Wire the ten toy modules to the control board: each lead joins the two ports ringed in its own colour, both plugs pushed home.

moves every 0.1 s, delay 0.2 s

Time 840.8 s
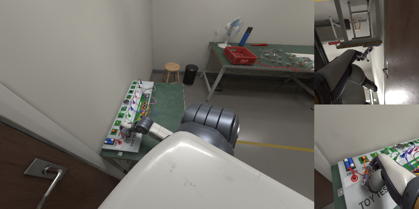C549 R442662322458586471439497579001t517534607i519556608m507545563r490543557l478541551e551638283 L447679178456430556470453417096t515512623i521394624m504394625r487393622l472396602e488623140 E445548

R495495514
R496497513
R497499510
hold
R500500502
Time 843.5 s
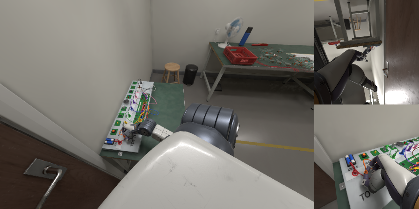C549 R446663320457585470439497579001t517534607i519556608m507545563r490543557l478541551e556637280 L447679178456430556470453417096t515512623i521394624m504394625r487393622l472396602e488623140 E445548

R490492514
R488494517
R488496518
R491498516
R494499513
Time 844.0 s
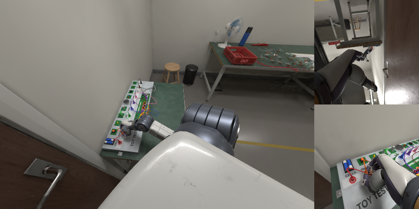C549 R442660325457585470439497579001t517534607i519556608m507545563r490543557l478541551e552638285 L447679178456430556470453417096t515512623i521394624m504394625r487393622l472396602e488623140 E445548

R497500507
hold
hold
hold
hold
R500505500t501508497i502492496m500500501l500500501
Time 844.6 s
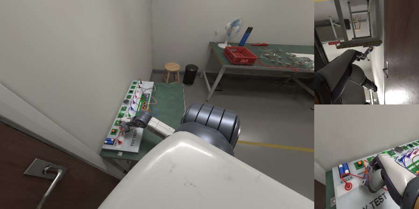C549 R440660329457585470439497579001t517534607i519556608m507545563r490543557l478541551e548638289 L447679178456430556470453417096t515512623i521394624m504394625r487393622l472396602e488623140 E445548

R500509500501500499500t501509496i502491495
R500511500t501510495
R500509500i501490494m500500499r500500499l500500499
R500507500
R501505500
R502506500t501511495
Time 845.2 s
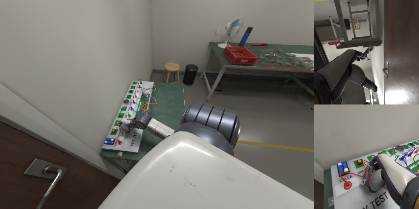C549 R440664329458586471439497579001t517534607i518556609m507545563r490543556l478541551e549638289 L447679178456430556470453417096t515512623i521394624m504394625r487393622l472396602e488623140 E445548

R502507501t502513494i503488493
Rt502514492i503486491
Rt502516491i504485490
Rt502518490i504483489
Rt502520489i504482488
